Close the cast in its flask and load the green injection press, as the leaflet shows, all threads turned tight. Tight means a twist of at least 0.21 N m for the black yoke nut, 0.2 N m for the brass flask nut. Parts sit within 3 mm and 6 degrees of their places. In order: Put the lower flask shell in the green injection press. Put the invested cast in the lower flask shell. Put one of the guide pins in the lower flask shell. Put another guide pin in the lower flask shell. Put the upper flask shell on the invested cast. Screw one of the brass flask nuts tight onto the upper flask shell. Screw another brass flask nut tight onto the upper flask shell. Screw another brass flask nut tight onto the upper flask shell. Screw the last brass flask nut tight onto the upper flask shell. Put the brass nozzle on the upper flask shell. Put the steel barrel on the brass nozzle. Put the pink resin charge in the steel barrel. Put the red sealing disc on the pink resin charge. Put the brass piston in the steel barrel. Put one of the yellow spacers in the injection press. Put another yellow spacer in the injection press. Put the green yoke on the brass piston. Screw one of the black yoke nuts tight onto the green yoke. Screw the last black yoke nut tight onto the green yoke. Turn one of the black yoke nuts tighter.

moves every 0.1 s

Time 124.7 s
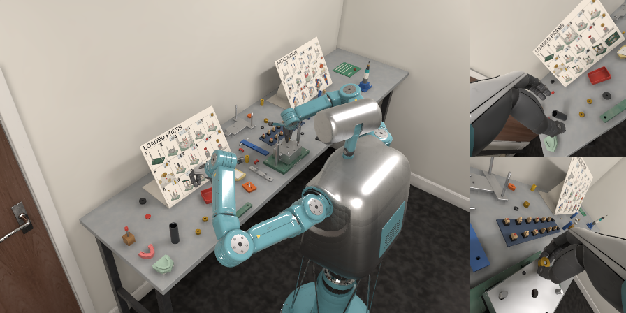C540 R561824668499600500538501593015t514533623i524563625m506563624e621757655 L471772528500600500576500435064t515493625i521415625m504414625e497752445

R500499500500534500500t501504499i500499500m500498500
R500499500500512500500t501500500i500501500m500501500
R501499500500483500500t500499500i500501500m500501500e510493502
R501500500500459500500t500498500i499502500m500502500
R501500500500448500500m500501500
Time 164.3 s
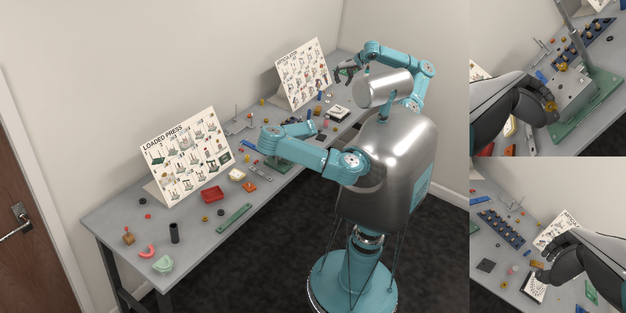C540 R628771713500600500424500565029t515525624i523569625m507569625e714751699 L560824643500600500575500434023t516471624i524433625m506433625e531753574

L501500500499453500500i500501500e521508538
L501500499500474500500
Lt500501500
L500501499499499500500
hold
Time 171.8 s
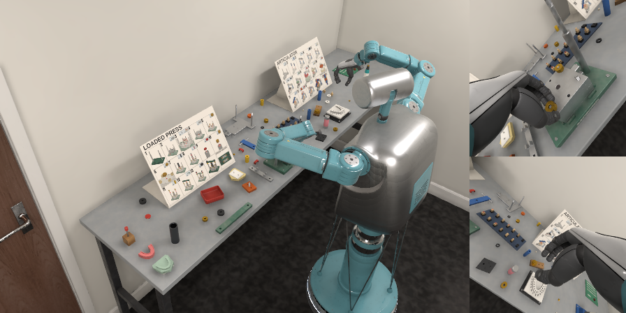C540 R628771713500600500424500565029t515525624i523569625m507569625e714751699 L560824643501600501567500426022t516471624i524434625m506434625e530754571

L501500501499446501500i500499500e523508546
L501501500499459501500t499497500i500503500m500504500
L501500499499479500500
L500501499499508500500
L500501499500536500500t500496499i499500500m500502499e485490474
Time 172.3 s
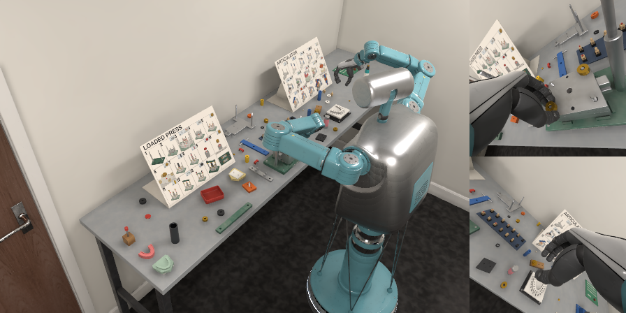C540 R628772713500600500424500565029t515525624i523569625m507569625e715751699 L560824643500600500595500468019t516470624i524436625m506436625e536756583

L500500499500551500500t501489497i499503499m500505498
L500500499500555500500t501483495i499506498m500507497
L500500499500555500500t501484495i499508498m500507497e483492454
L500500499500554500500t501484494m500508496
L500500500500548499500t500483494i499509497m500509496e495484474
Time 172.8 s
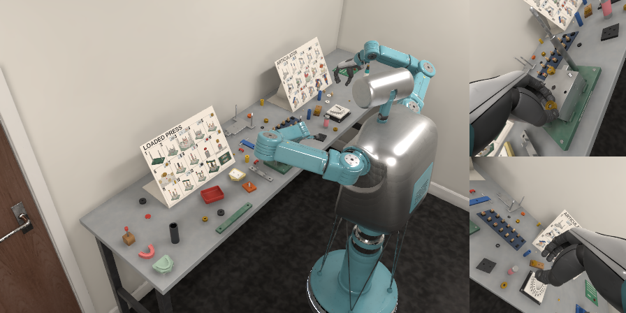C540 R628771713500600500424500565029t515525624i523569625m507569625e715751699 L560824642499600500528500404015t516467623i524436625m506437625e527751562

L500500501500539499500t500485495i499509497m500509497
L501499501500532499500t500486495e503479497
L501499501500528500500t500490497i499505499m500506498
L500499501501519500500t500497499i500501500m500502499
L500499501501507500500t501500500i500499500m500499500
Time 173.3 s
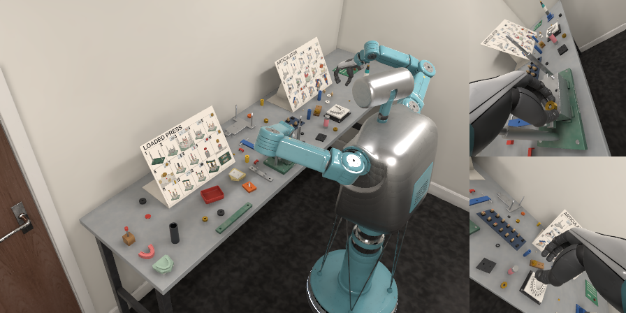C540 R628771713500600500424500565029t515525624i523569625m507569625e715751699 L560824643500600500473500404016t516468624i524437625m506437625e528744559

L501500500500491500500t500500499i500498500m500498500e498507498
L502500500499478500500t500500499i500498500m500498500e495515495
L501500500500471500500
L500500500500465501500
L500500501500456500500t500499500
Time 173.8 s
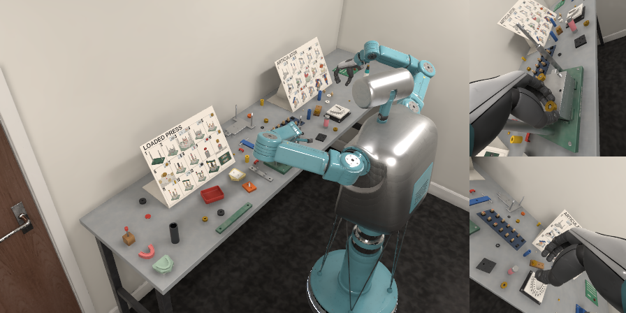C540 R628771713500600500424500565029t515525624i523569625m507569625e714751699 L560824642500600499511499401020t516470623i524435625m506434625e527750559

L501499501500449500500i500501500e508511531
L501499501501445500500
L501500501501445501500e519506547
L501501501500445500500
L501500500499455500500
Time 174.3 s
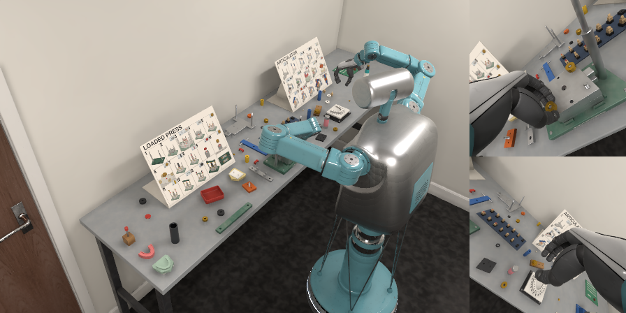C540 R628772713500600500424500565029t515525624i523569625m507569625e714751699 L560823643500600501588500452020t516470623i524436625m506434625e534755579

L501500499499476500500
hold
L500501499499499500500m500501499
hold
Lm500501499
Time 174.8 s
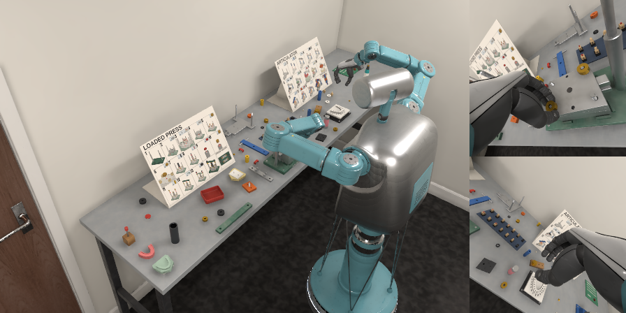C540 R628771713500600500424500565029t515525624i523569625m507569625e714751699 L560823643500600500596500472019t516469623i524436625m506434625e536757584

Lt499501501i499499500m500499500
L500500500500498500500t500498500i499501500m500501500
L500500500500499501500t501486496i499508498m500507498
L500501500500517500500t502475490i498514496m499512496e493493488
L499500499500539500500t502480493i498511497m500510497
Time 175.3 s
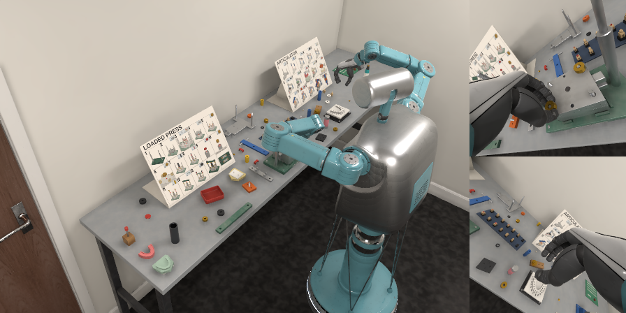C540 R628771713500600500424500565029t515525624i523569625m507569625e714751699 L560824643500600500590500457014t516466623i524438625m506436624e536756583

L499500499500552500500t502482494m500509497e478489457
L499500499500555500500t501481493
L499500500500555499500i499510497e484492455
L499500500500554499500t500482494i499509497
L499500500500546500500t500484495i499508498m500507498e496486478
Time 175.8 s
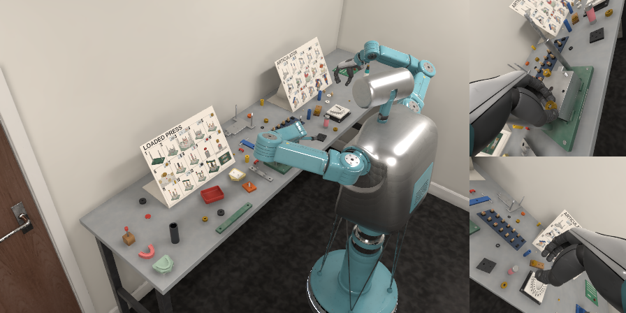C540 R628771713500600500424500565029t515525624i523569625m507569625e715751699 L560824642500600499516499401014t516466623i524438625m506436624e527751561

L499500500501537500500t500486496i498507498m500506498e501479490
L500500500500532499500t500488496i499506498
L499500501500526499500t500493498i499504499m500503499
L499500501501517500500t500499500i500501500m500501500
L500500501501504501500t500501500i500499500m500499500
